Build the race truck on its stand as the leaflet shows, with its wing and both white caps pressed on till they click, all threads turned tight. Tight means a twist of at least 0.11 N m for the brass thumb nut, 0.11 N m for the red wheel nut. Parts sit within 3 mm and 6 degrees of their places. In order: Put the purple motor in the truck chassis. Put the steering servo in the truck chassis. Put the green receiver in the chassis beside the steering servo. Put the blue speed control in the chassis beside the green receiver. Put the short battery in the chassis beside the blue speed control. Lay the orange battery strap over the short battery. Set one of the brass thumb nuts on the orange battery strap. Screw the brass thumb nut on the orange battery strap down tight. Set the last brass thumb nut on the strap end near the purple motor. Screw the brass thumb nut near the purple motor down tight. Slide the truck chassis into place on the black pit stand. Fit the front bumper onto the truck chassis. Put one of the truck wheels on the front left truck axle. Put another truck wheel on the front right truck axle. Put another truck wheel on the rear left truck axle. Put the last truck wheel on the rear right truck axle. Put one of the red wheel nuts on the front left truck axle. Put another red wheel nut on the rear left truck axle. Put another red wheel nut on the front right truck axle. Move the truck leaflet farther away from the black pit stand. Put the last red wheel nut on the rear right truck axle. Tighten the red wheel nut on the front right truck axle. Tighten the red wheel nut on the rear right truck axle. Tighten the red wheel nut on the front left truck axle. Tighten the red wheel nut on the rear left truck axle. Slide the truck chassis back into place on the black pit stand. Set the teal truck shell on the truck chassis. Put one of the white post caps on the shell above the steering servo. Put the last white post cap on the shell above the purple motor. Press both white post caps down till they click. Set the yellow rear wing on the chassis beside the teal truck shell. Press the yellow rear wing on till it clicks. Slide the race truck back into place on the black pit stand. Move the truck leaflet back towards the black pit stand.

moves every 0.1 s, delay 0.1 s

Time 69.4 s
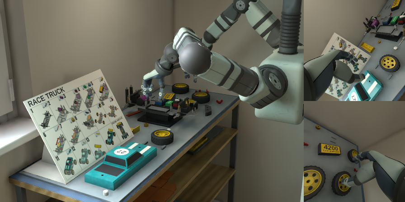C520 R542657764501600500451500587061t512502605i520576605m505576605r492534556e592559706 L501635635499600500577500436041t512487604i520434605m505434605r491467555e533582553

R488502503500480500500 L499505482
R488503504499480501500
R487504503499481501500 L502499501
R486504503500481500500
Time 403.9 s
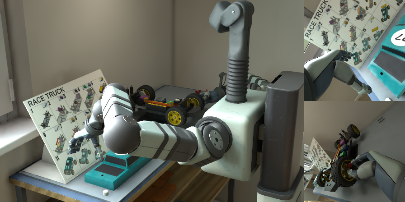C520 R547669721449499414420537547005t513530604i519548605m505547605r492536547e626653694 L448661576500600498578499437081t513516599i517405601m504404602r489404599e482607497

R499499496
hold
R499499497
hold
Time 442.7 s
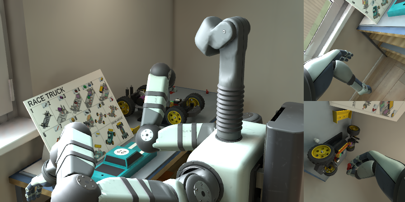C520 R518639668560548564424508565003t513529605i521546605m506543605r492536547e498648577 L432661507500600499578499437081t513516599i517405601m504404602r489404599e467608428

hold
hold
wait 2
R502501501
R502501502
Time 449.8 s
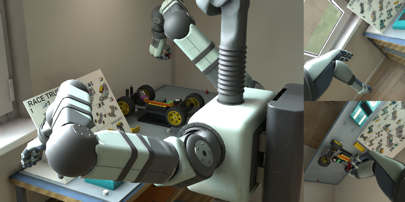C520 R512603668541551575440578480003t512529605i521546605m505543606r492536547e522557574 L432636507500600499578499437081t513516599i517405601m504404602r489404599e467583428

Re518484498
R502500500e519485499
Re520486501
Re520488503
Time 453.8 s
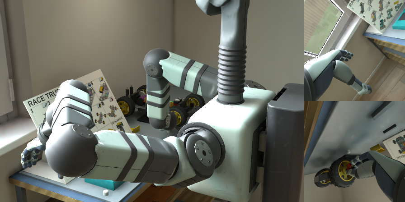C520 R518670670547503588429561536003t513529606i521546605m505543606r492536547e505589593 L432636507500600499578499437081t513516599i517405601m504404602r489404599e467583428

R502500501
hold
hold
R502500502
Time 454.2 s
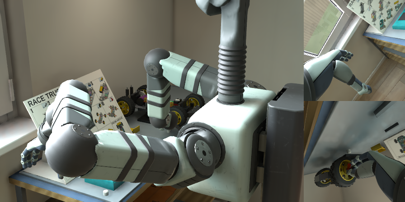C520 R518670670547503588429561536003t513529606i521546605m505543605r492536547e505589593 L432636507500600499578499437081t513516599i517405601m504404602r489404599e467583428

R503500503
R503500503t501514495
R503500503
hold
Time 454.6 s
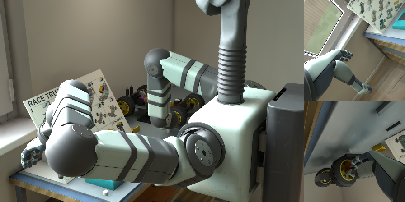C520 R518670671547503588429561536003t512529605i521546605m505543605r492536547e506589594 L432636507500600499578499437081t513516599i517405601m504404602r489404599e467583428

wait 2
Rt501511497i498494498m500497499
R503499501t500504499i499498499m500499499
R504499500t500499500i500501500m500501500
R504498500
R502499498t500499500
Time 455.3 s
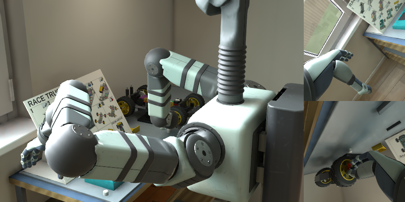C520 R519670671547503588429561536006t512528605i521548606m505545606r492536547e506589594 L432636507500600499578499437081t513516599i517405601m504404602r489404599e467583428

R499499494t500499500i500500499m500500499
R494499486t500497500i500502499m500502499
R490499479t500494500i500505499m500508499r500499502
R488499476t500495499i499508499m500511499r500499504
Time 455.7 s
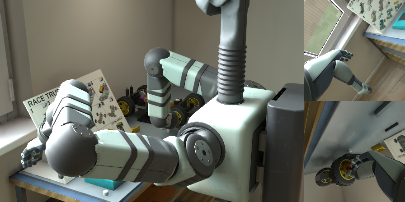C520 R517669667547503588429561536010t512526605i522550605m505547605r492536547e504589590 L432636508500600499578499437081t513516599i517405601m504404602r489404599e467583428

R488499478t500498499i499505500m500508500r500499504e497498490
R493499487i499502501m500503501r500499505e500498497
R498500496i499499501r500499504
Rt500501500m500499500r500500503
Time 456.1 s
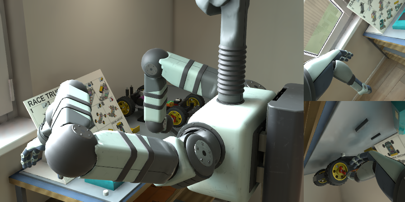C520 R513669660547503588429561536021t512523604i521556605m505556606r492534553e504588587 L432636507500600499578499437081t513516599i517405601m504404602r489404599e467583428

hold
Rr500500501
hold
R501492500t500496500i500504500m500503500
R501479500t500493500i500507500m500507500
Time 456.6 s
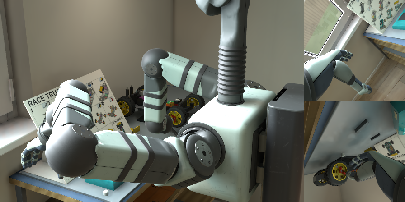C520 R513669660547503588429561536019t512524604i520555605m505555605r492534555e504587587 L432636507500600499578499437081t513516599i517405601m504404602r489404599e467583428

R502469500t500493500i500507500m500507500
R502465500
R502472500
R501487500
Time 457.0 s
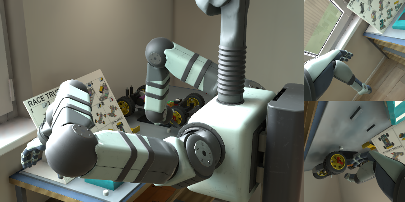C520 R513656660547503588429561536033t512517604i520562606m505563605r492534555e509575584 L432636507500600499578499437081t513516599i517405601m504404602r489404599e467583428

hold
R501500501
hold
B503497500
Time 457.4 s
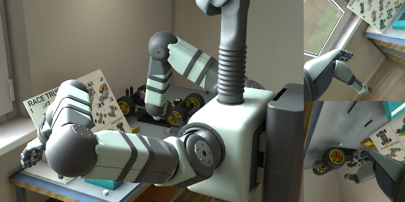C520 R513655660547503588429561536034t512516604i520563606m505563605r492534555e509574584 L432636507500600499578499437081t513516599i517405601m504404602r489404599e467583428

B513489500
B525478500
B535470500
B538466500
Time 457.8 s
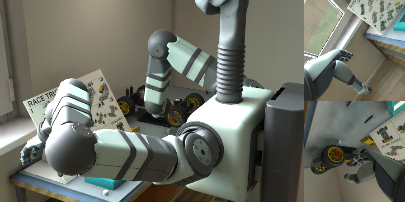C520 R510654667547502588429560536034t512516604i520563606m505563605r492534555e505574595 L430636514500600500578500437081t513516599i517405601m504404602r489404599e463582440

B535470501
B526477501
B514489500
hold
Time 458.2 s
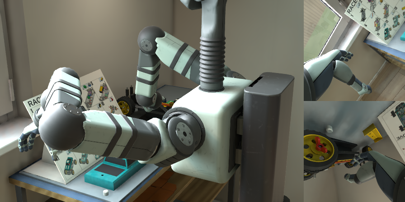C520 R503656686547503588429561536034t512516604i520563606m505563605r492534555e500574609 L423636533500600498578499437081t513516599i517405601m504404602r489404599e458583453

hold
hold
hold
hold
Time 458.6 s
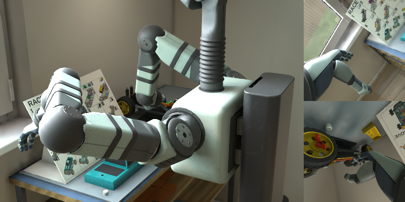C520 R504654683547502588429560536034t512516604i520563606m505563605r492534555e500574608 L423636531500600499578500437081t513516599i517405601m504404602r489404599e458583453

hold
hold
hold
hold
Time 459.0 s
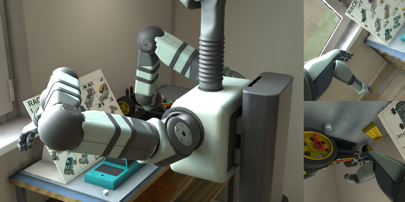C520 R504655685547503588429561536034t512516604i520563606m505563605r492534555e500574608 L423636532500600499578499437081t513516599i517405601m504404602r489404599e458583453

hold
R498487500498500502500
R495472498495500504500
R493456495493500506500
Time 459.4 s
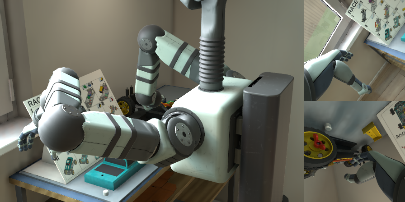C520 R503651684547505588428560535034t512516604i520563606m505563605r492534555e504567607 L423636532500600499578499437081t513516599i517405601m504404602r489404599e458583453

R492448494491501507500
R490445494490501508500
R488445495490500508500
R486446495489500509500
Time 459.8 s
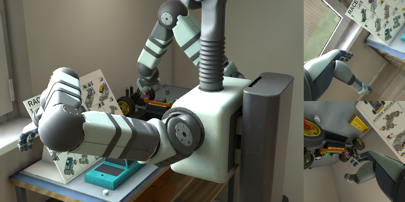C520 R499633682547518587423557529034t512516604i520563606m505563605r492534555e520552603 L423636532500600499578499437081t513516599i517405601m504404602r489404599e458583453

R485449494487501511500
R484458493485501512500
R483467493485501512500e530492509
R483478493485501512500e522496514
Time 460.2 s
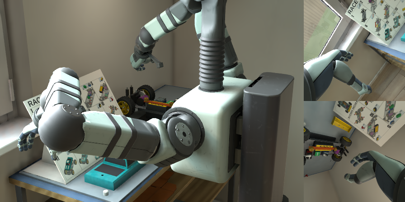C520 R491612679542543580415549518034t512516604i520563606m505563605r492534555e541541602 L423636532500600499578499437081t513516599i517405601m504404602r489404599e458583453

R484486493485501513500
R484490493485501513500
R485492494485501513500
R485493494484501513500
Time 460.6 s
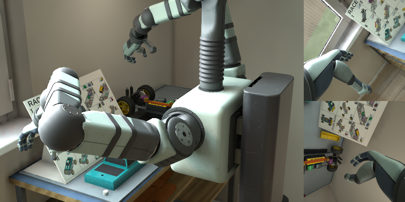C520 R484607675533566567407536510034t512516604i520563606m505563605r492534555e548541608 L423636532500600499578499437081t513516599i517405601m504404602r489404599e458583453

R486493494484500513500
R487493494485500512500
R487493495485501512500
R488494495485501512500
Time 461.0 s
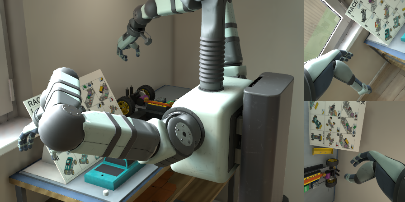C520 R477604672521584550402521504034t512516604i520563606m505563605r492534555e553543617 L423636532500600499578499437081t513516599i517405601m504404602r489404599e458583453

R488494495485501513500
R489494496485501513500
R490495496485501513500
R489495496484501512500
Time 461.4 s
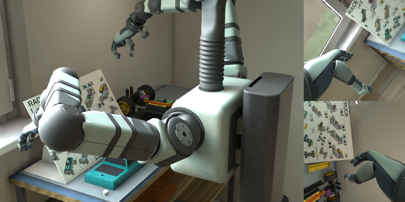C520 R471602669505595530400505503034t512516604i520563606m505563605r492534555e558547626 L423636532500600499578499437081t513516599i517405601m504404602r489404599e458583453

R488495495484501512500
R486496494484503510500
R485498493484505508500
R482498493483507505500
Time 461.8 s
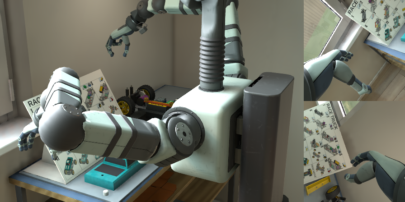C520 R465601667491599507401491507034t512516604i520563606m505563605r492534555e560552634 L423636532500600499578499437081t513516599i517405601m504404602r489404599e458583453

R481500492483508503500
R479501491483510500500
R479502491484511497500
R480502491485511495500
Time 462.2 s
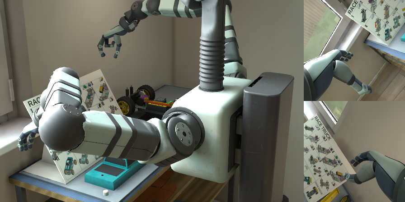C520 R456601663488598484403492522034t512516604i520563606m505563605r492534555e552556638 L423636532500600499578499437081t513516599i517405601m504404602r489404599e458583453

R479502491485511495500
R479503491485511495500
R479503491485511495500
R480503491485511496500
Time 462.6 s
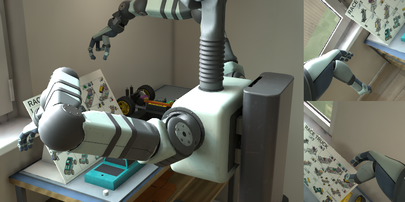C520 R447602658492593464408506538034t512516604i520563606m505563605r492534555e541559638 L423636532500600499578499437081t513516599i517405601m504404602r489404599e458583453

R479504491485511496500
R478506490485511495500
R476509489485511495500
R472515487485511495500
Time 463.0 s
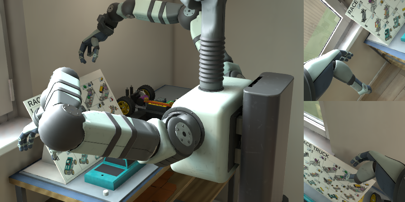C520 R438604654491584446416523549034t512516604i520563606m505563605r492534555e529564637 L423636532500600499578499437081t513516599i517405601m504404602r489404599e458583453

R471522487485510496500
R474525488488508497500
R480523490492506498500
R489514493
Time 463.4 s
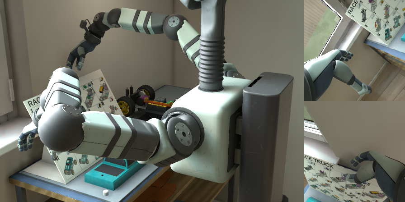C520 R426613648488573432424538554034t512516604i520563606m505563605r492534555e518573636 L423636532500600499578499437081t513516599i517405601m504404602r489404599e458583453

R498504498499501500500
hold
R502499500
hold
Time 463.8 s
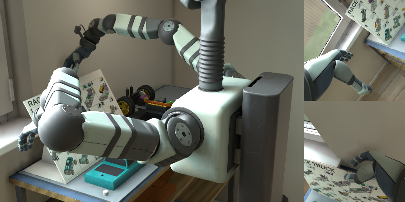C520 R424615647487571431426539554034t512516604i520563606m505563605r492534555e517574636 L423636532500600499578499437081t513516599i517405601m504404602r489404599e458583453

R501501499
R500506493
R499512487501501500500
R498514484
